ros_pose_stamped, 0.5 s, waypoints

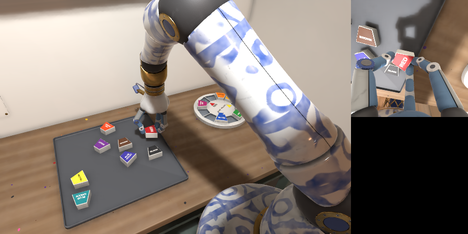R 541 95 861, 1 0 -100, -17 -98 0, 28, tips 0 -43 147, 11 6 149, -9 6 148. Base. Camera -7 309 1385, 69 -36 -63, -45 -89 3
pose: {position: {x: 0.5409, y: 0.0954, z: 0.8614}, orientation: {x: 0.996, y: -0.088, z: 0.003, w: 0.000}}
gripper: {position: 0.0283}
thumb: {thumb_x: 0.0000, thumb_y: -0.0434, thumb_z: 0.1474}
index: {index_x: 0.0111, index_y: 0.0056, index_z: 0.1488}
middle: {middle_x: -0.0089, middle_y: 0.0058, middle_z: 0.1480}
base: {forward: 0.0000, left: 0.0000, turn_left: 0.000}

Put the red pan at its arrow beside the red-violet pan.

pose: {position: {x: 0.5767, y: 0.0245, z: 0.8703}, orientation: {x: 0.981, y: 0.194, z: 0.000, w: 0.002}}
gripper: {position: 0.0133}
thumb: {thumb_x: 0.0000, thumb_y: -0.0318, thumb_z: 0.1453}
index: {index_x: 0.0087, index_y: -0.0011, index_z: 0.1466}
middle: {middle_x: -0.0051, middle_y: -0.0033, middle_z: 0.1441}
